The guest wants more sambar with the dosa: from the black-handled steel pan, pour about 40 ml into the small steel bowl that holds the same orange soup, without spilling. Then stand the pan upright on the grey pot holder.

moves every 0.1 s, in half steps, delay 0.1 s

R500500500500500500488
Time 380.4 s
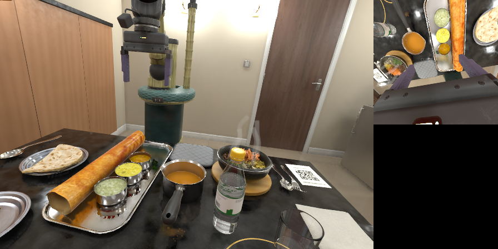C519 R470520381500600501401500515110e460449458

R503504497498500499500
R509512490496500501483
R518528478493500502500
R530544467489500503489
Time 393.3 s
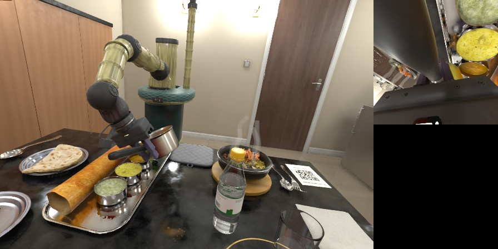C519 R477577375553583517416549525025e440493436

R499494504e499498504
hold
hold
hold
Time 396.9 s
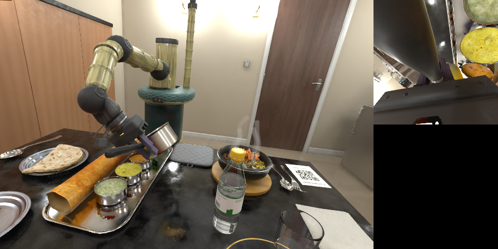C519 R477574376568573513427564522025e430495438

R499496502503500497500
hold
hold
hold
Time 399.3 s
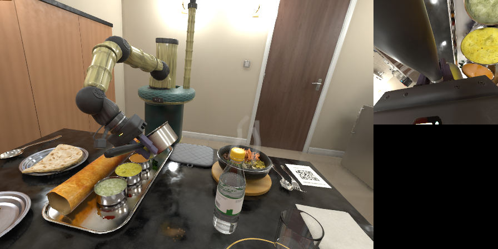C519 R477574376569571512428567521025e429495438

R502498501504500507500
R500500500506500514500
R499504502510500524500
R499506502511500528500
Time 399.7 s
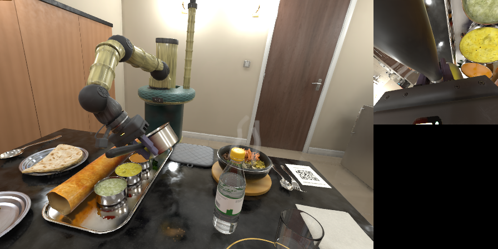C519 R477575376563576514423560523025e432494438

R499506502511500530500
R497508503512500530500
R495508503512500530500
R495508505512500530500
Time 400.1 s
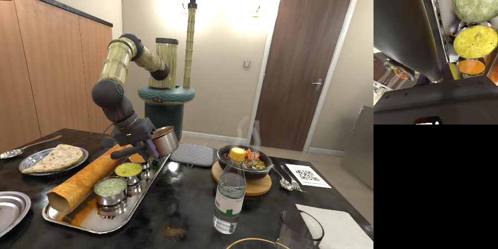C519 R476577376544587521412539526025e442493436

R493506504512500530500
R493506504511500530500
R495504505510500525500
R496502505507500519500
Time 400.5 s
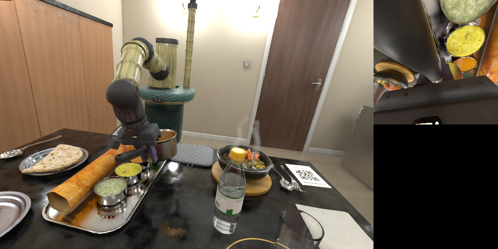C519 R475580377523593527405516528025e453495434

R497500503506500510500
R498496501503500503500
R499494502
hold
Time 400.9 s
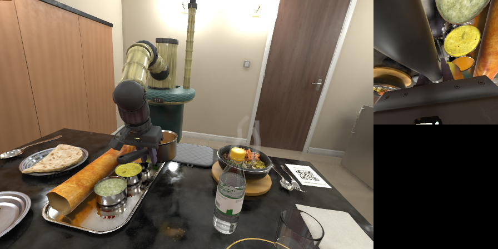C519 R474581377517594529404508528025e457497433

hold
hold
hold
hold
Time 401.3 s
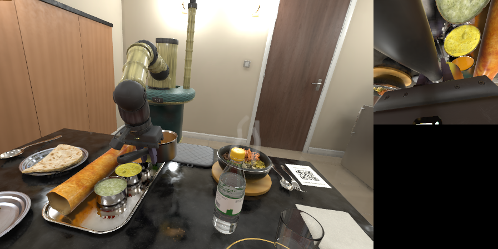C519 R474581377517594529404508528025e457497433

hold
hold
hold
hold
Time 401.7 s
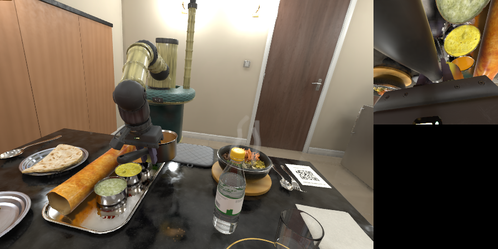C519 R474581377517594529404509528025e457497433

hold
hold
hold
hold
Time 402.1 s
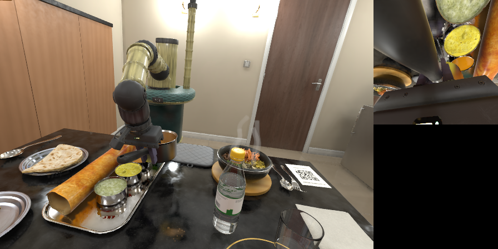C519 R474581377517594529404509528025e457497433

hold
hold
R506494510
R516494519
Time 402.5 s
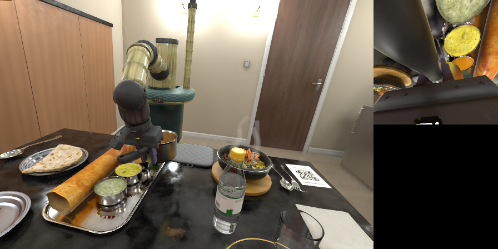C519 R474581377517594529404509528025e457497433

R530494533504500501500
R543494547503500503500
R554492560503500503500
R563490571505500504500
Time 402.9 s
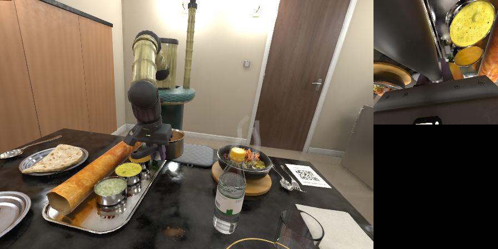C519 R482581385515595529404507529025e460488435

R569492575505500504500
R569492573505500504500
R567492572505500504500
R563496571505500505500
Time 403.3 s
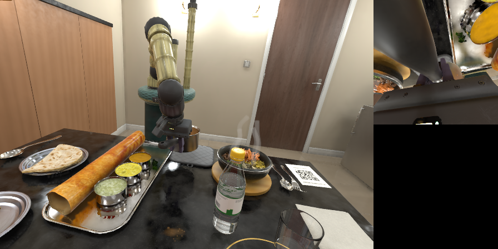C519 R495580399513595529404504529025e468476440

R552514560
R538534542506498502500
R519548522
R506552508
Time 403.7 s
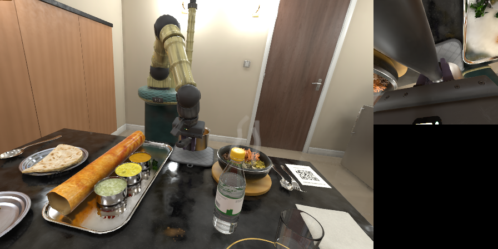C519 R507584411509595531404500529025e477473443

R499540502
R500528500
R500518500
R499512502
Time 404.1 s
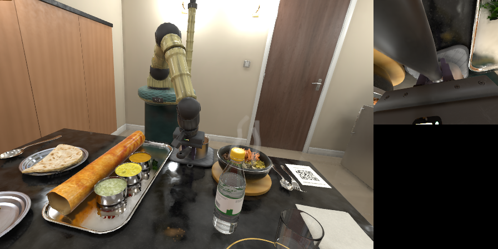C519 R508595412509595531404500528025e478480440

R498506501
hold
hold
R498502501
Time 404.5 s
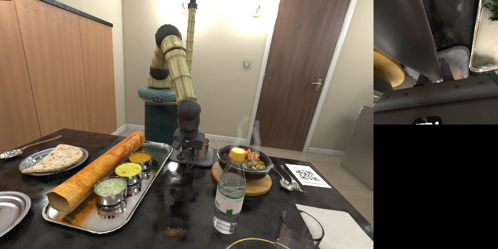C519 R508595412509594532404499528025e479481440

R498502501498500499537
hold
R499500502
hold
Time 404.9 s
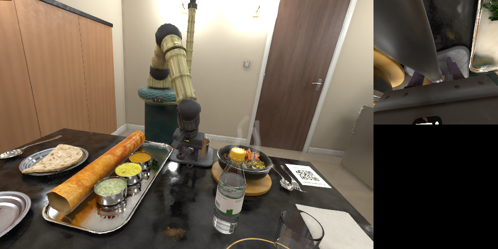C519 R508595412509595531404500528061e479480440

hold
R498492499500500500500
R495478495
R494454486
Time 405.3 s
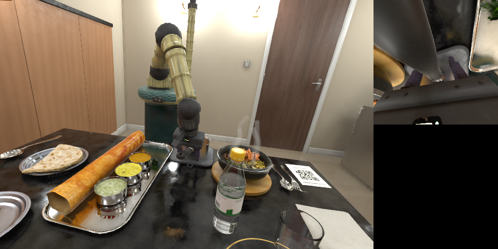C519 R508594412509595531404500528062e479480440

R495436480
R495420480e482462514
R496412484e483456518
R496414491
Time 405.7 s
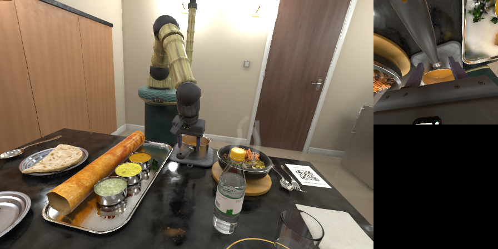C519 R506579408509595531404500528062e476473443

R499426498
R500446500
R500466500
R500484500
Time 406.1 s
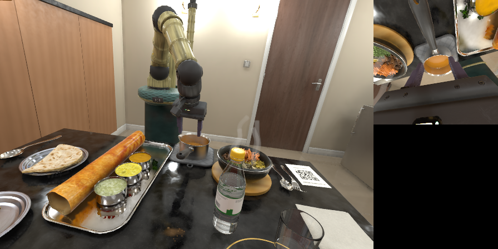C519 R506565407509595531404500528062e474464447

hold
hold
hold
hold
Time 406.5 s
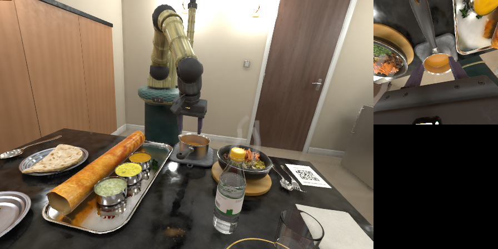C519 R506564407509595531404500528062e474463448

hold
R501502498
hold
hold
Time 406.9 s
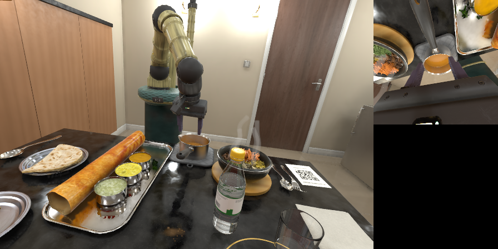C519 R506564407509595531404500528062e474464448

hold
hold
hold
hold
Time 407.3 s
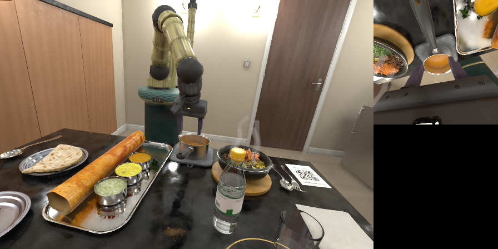C519 R506564407509595531404500528062e474464448

hold
hold
hold
hold
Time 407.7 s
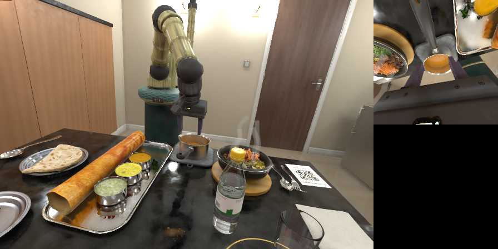C519 R506564407509595531404500528062e474464448

hold
hold
hold
hold
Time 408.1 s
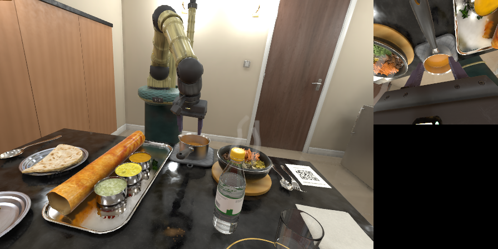C519 R506564407509595531404500528062e474464448

hold
hold
hold
hold
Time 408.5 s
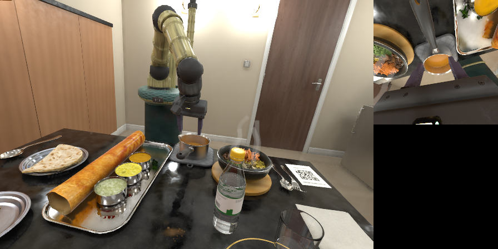C519 R506564407509595531404500528062e474464448

done
